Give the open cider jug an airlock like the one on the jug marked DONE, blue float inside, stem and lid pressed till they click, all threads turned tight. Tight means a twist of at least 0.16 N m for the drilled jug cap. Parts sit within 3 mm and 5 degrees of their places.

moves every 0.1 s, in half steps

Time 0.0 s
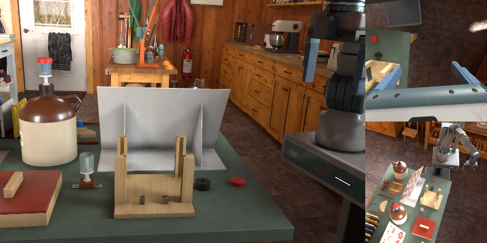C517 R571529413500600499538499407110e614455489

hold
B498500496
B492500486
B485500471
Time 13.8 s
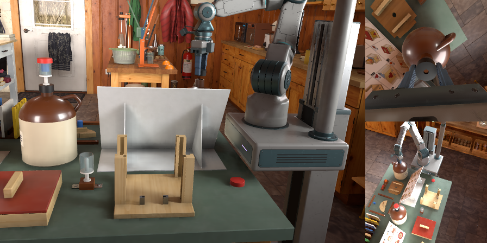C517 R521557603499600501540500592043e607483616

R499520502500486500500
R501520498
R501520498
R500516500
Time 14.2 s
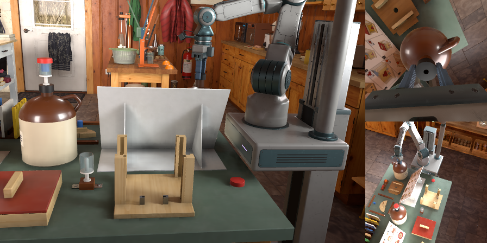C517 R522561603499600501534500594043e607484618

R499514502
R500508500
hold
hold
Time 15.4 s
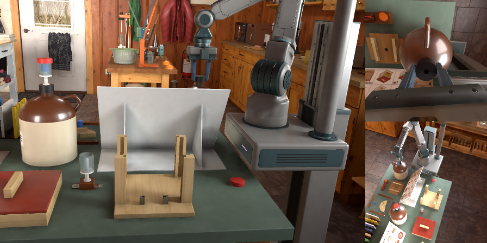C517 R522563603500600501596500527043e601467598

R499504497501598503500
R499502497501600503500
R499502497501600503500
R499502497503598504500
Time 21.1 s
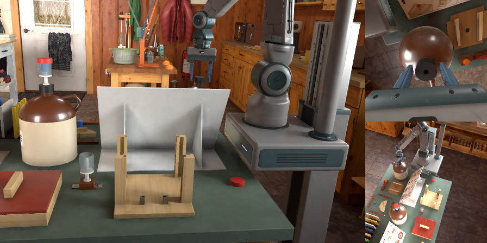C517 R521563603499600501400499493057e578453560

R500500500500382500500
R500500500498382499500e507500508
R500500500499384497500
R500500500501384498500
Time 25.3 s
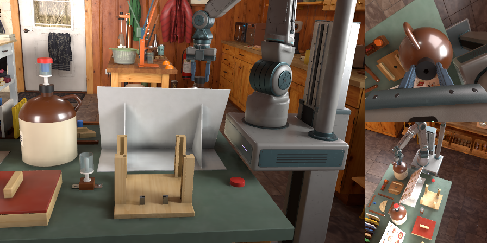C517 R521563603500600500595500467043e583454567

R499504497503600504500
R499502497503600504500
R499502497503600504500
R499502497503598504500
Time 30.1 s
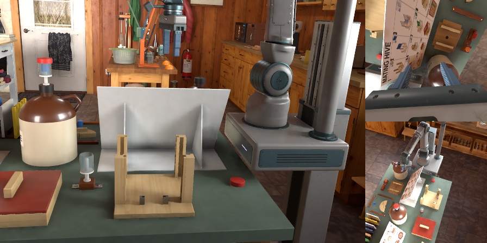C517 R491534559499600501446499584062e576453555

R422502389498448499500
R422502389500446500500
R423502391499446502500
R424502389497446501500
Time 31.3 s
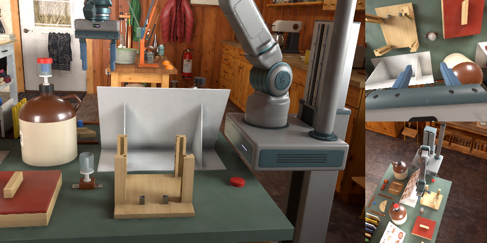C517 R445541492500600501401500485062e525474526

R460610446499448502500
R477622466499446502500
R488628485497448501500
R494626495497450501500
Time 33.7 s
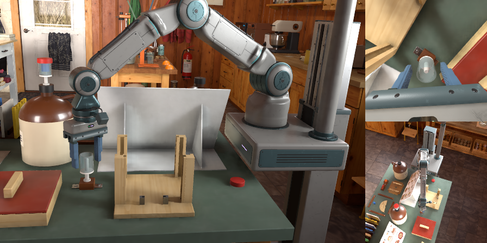C517 R439604483499600500434499425062e505499518

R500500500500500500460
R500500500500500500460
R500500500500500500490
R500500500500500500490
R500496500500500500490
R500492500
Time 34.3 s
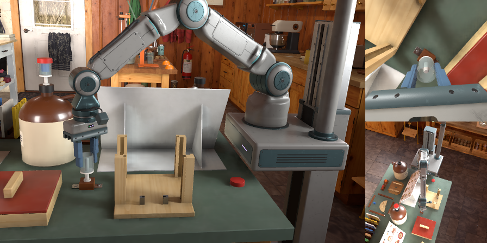C517 R439604483499600500434499425037e505499518

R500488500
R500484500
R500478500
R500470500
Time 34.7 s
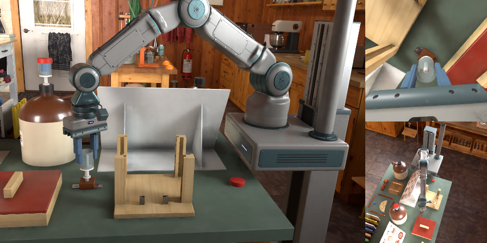C517 R439601483499600500434499425038e506497518

R500446500
R500414500
R501390498e526456520
R501382498
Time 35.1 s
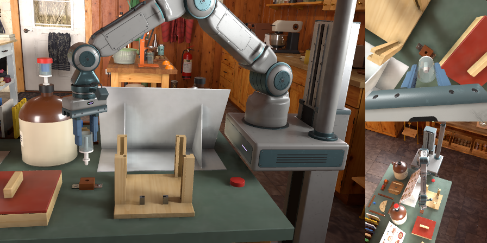C517 R439588483499600500434499425037e510490521

R500384500
R500382500
R502382501
R504382506
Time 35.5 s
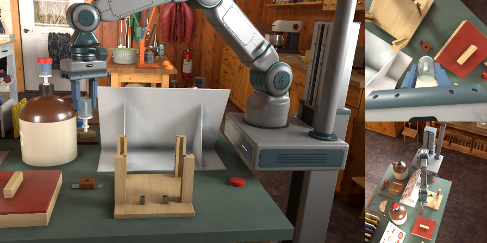C517 R439563483499600500434499425037e515483524

R512388517
R522392531
R534404549
R545418566
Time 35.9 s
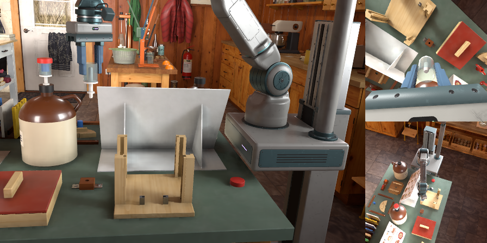C517 R444538489499600499434499425037e523475528

R554440579
R560458589
R564476595
R566490599
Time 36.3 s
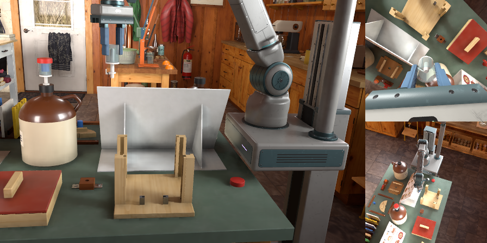C517 R456529506499600499434499425037e537463539

R566496599503500499500
R566498599
R565498596
R566500599
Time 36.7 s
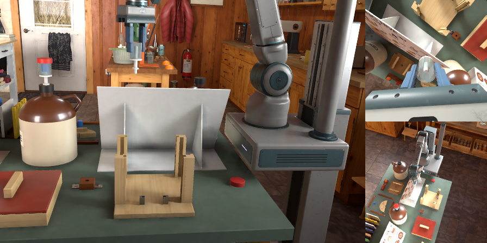C517 R468529524499600500434499425037e554456547

R566498599
R565498598
R565498598
R565500598
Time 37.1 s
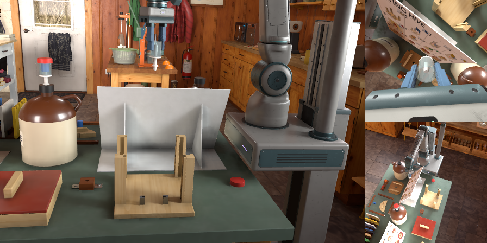C517 R483529547499600500434499425037e569453552

R565500596
R565498596
R566498599
R566498599
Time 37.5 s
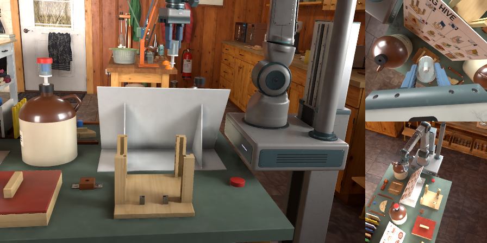C517 R496529567499600500434499425037e582453554

R565500598
R565502598501500498500
R565506596
R564512595
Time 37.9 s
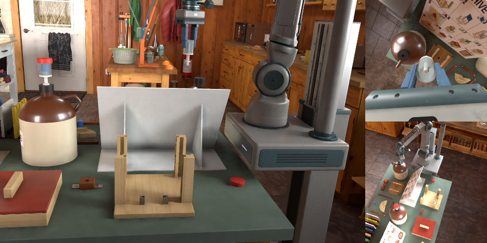C517 R510529587499600500434499425037e590453555

R559522586
R548530574
R533536550
R518536527
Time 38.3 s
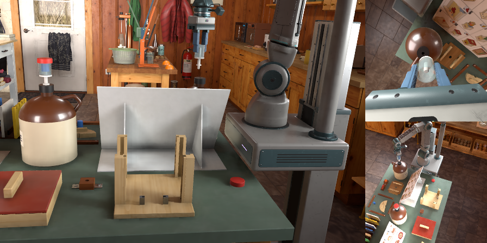C517 R519534601499600500434500425037e591453555

R506528510
hold
hold
hold
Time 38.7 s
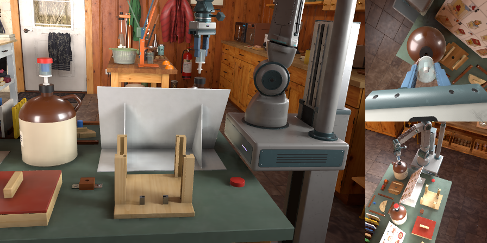C517 R521539604499600501434500425037e590453555

R500500500
R503504499
R505508498
R505510498
R503512499
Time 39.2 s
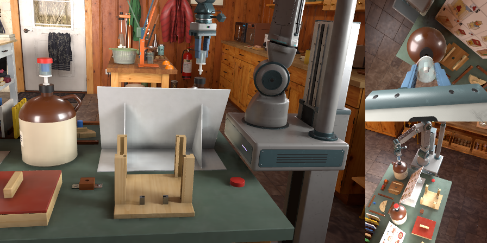C517 R522540603499600501434500425037e590453555

R500512500
R500512500
R500512500
R501512498
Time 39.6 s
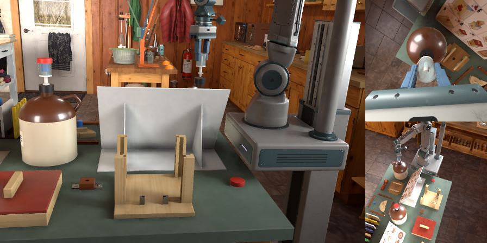C517 R522543603499600501434500425037e589453556

R500510500
R500510500
R500512500
R500512500
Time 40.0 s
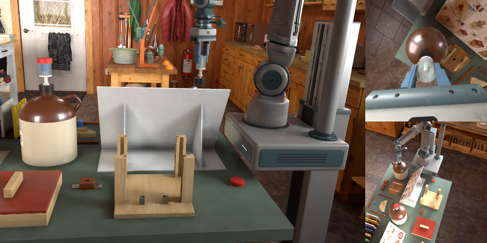C517 R522545603499600501434500425037e588453556

R500512500
R500512500
R500512500
R500516500
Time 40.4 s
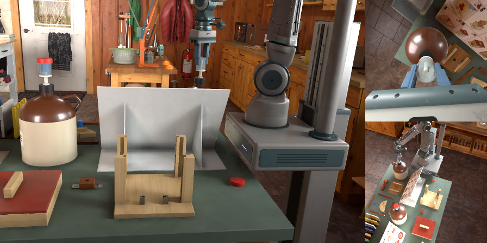C517 R522546603499600501434500425037e587453556

R500520500
R499524502
R499500502
hold
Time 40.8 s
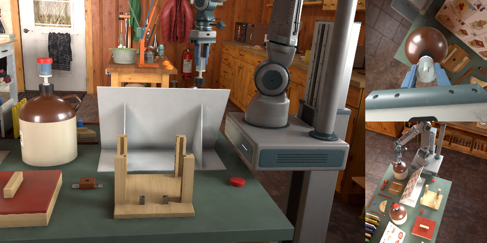C517 R521547603499600501434500425037e587453556

hold
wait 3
R502500501
R502498501
hold
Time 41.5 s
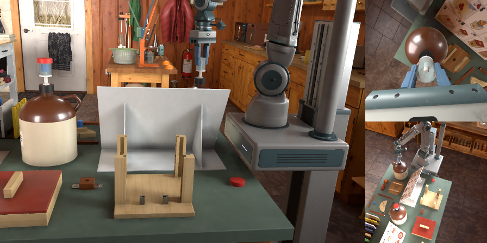C517 R522547603499600501434500425037e588453556

hold
R502498501501500498521
hold
hold
hold
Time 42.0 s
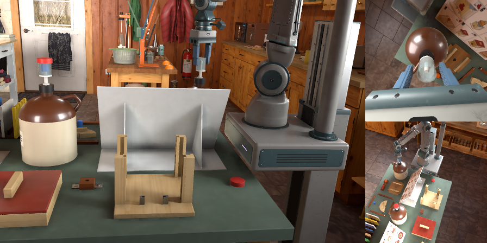C517 R522546603499600501434500425058e588453556

R500488500
R500464500
R498430499
R496400500
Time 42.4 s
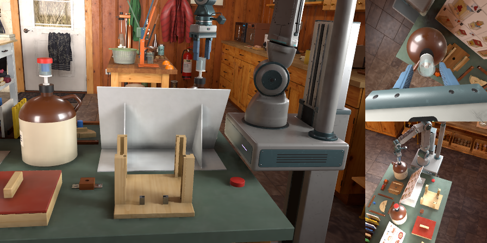C517 R522539603499600501434500425058e590453555

R475390501
R439396500
R402426499
R375462499
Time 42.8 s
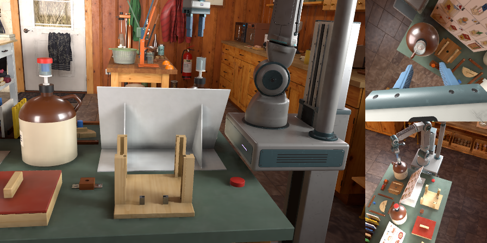C517 R511519603499600501434500425058e585453556

R364496498
R361516499
R360530501503498504500
R361536503504492509500
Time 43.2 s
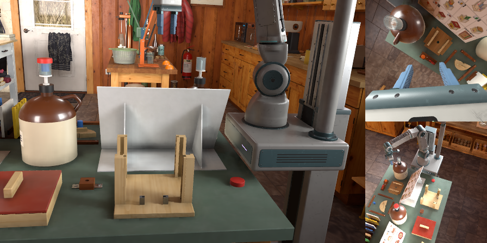C517 R483520603499600502434501425058e559455559

R363546504507490513500
R368554507509488513500
R373566507511488514500
R378576510511488514500
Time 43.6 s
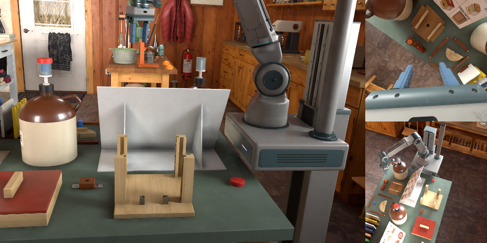C517 R456530604491599507441500420058e539462561

R385586511509486513500
R393594513508486515500
R401602514508488515500
R410608515508488515500
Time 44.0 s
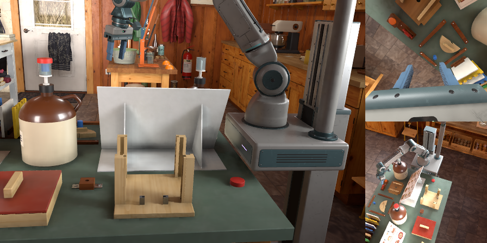C517 R434548607481598511448500415058e522472563

R413612516509488513500
R416614515505492512500
R420616516503496508500
R422618516
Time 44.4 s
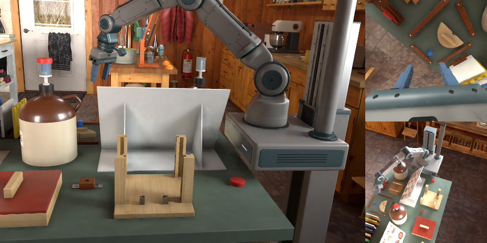C517 R417571610474596514453500412058e507487567

R427618516
R433618517
R444610517
R457596514
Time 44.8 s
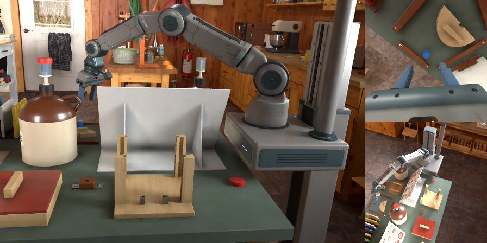C517 R404591613474596514453500412058e494509573

R470576511
R482556509
R490534506
R496514503
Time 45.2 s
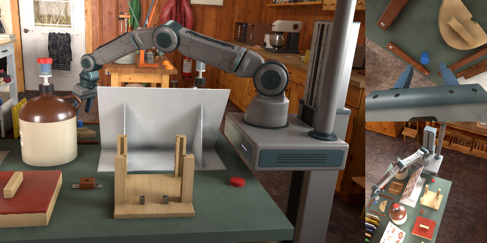C517 R398606615474595514453500412058e490521575

hold
hold
R494518508500500500480
R488538514
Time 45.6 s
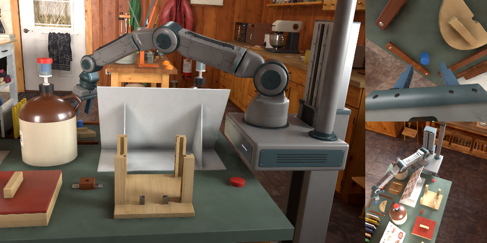C517 R398607615473595514453500412052e490522576

R488548514
R489536508
R494518504
hold
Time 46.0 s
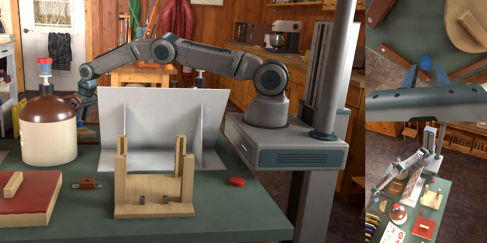C517 R396615617474595514453500412038e488531578

R500500500
hold
hold
hold
R500500500500500500496
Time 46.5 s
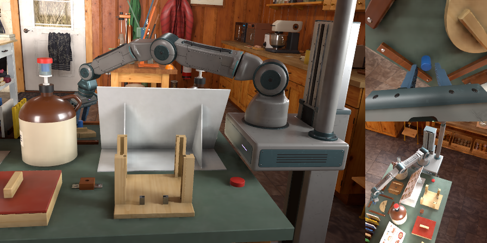C517 R396615617473595514453500412038e488531578

hold
R500500500500500500496
hold
R500500500500500500496
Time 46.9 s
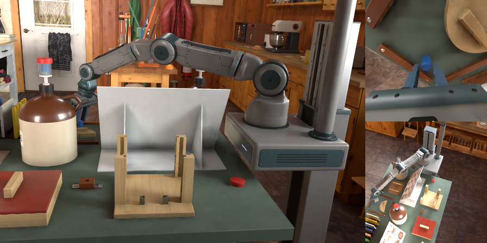C517 R396615617473595514453500412026e488531578

hold
R500500500500500500496
hold
R500500500500500500496
hold
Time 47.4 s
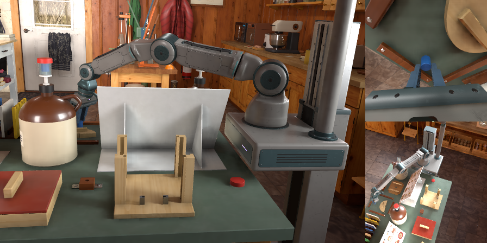C517 R395615617473595514453500412022e488531578

R505486498
R512464495
R523432489
R539408489
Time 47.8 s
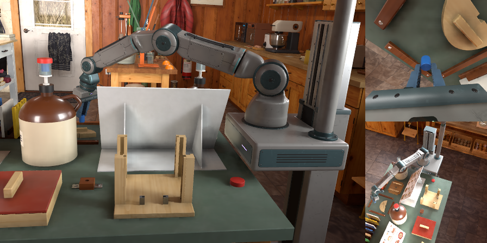C517 R399606616473595514453500412022e490523576

R559392490
R574388491
R585390492
R590392494501500498500
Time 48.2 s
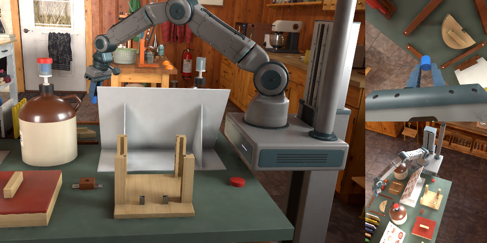C517 R414584614473595514453500412022e501496572

R594396496
R596398497
R596400497
R595400499
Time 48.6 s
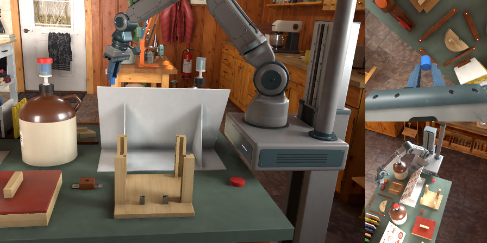C517 R434563613473595515453500412022e519475568

R598400498
R598400496
R601404495
R604410494
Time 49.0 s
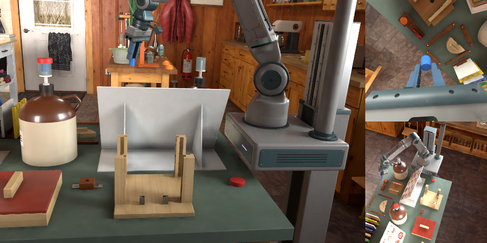C517 R454543612473595515453500412022e540462564

R609416493
R615420491
R619428487
R622436486
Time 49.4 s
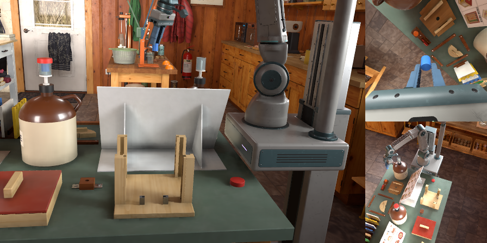C517 R478528610473595515453500412022e564454559

R625444483501500498500
R630450483
R632462479
R629478480
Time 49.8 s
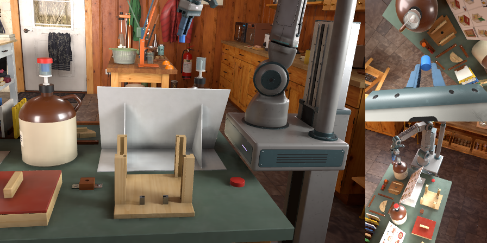C517 R504519606472595515453500412022e592453553

R613502481
R587530488
R555546494
R524544497
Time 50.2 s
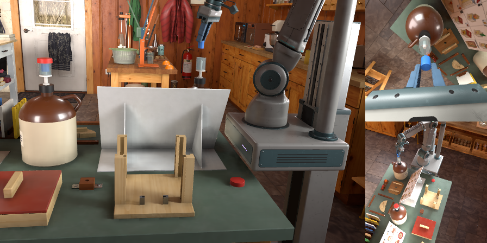C517 R520525604473595515453500412022e609457548

R508530497
R502514501
hold
hold
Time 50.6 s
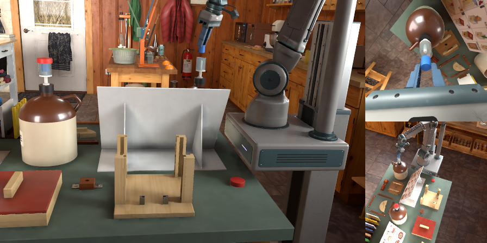C517 R521528604473595515453501412022e609458548

hold
R502506501
R502512501
R502516501
R500518500
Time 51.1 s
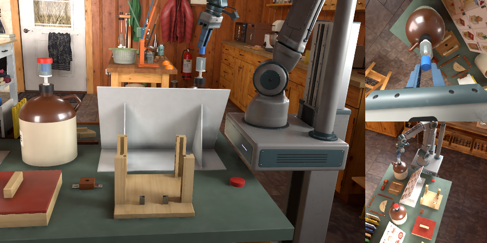C517 R521530604473595515453501412022e609457548

R501522498
R500522500
R502520501
R500516500
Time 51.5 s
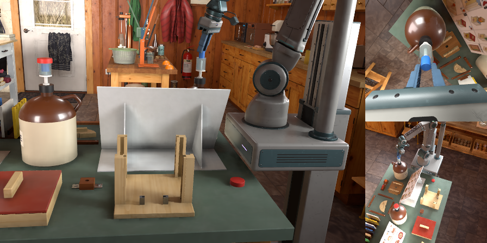C517 R521535604473595515453501412022e608457549

R500514500
R500514500
R500512500
R500508500
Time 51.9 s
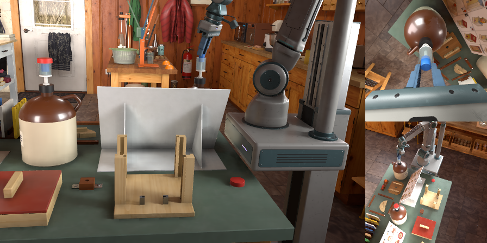C517 R521537604473595515453501412022e607457549

R500504500
hold
hold
hold
R500500500500498500540
